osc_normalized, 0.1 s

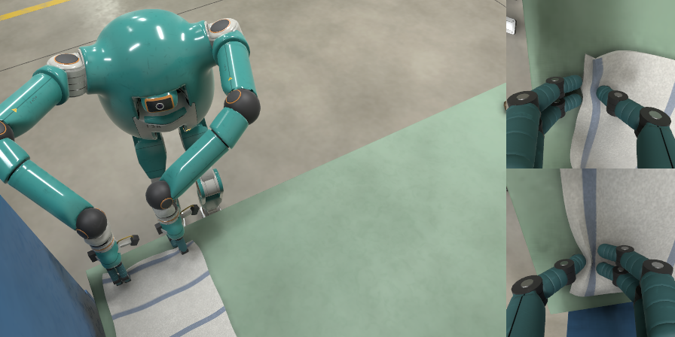R 574 -228 820, 11 2 -99, 98 14 11, 11, tips 0 -14 145, 12 16 146, -12 14 147. L 544 -57 818, 10 2 -100, 97 23 10, 15, tips 0 15 146, 12 -17 147, -12 -17 146. Base. Camera 1186 2 1971, -58 15 -80, 30 95 -4

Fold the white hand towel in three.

[0.007, 0.001, 0.001, 0.002, -0.010, 0.000, 0.95, 0.000, 0.009, 0.000, 0.000, -0.007, 0.000, 0.000, -0.009, 0.000, 0.009, 0.003, -0.001, 0.004, -0.004, -0.001, 0.90, 0.000, -0.009, 0.000, 0.000, 0.006, -0.001, 0.000, 0.007, 0.000, 0.000, 0.000, 0.000]
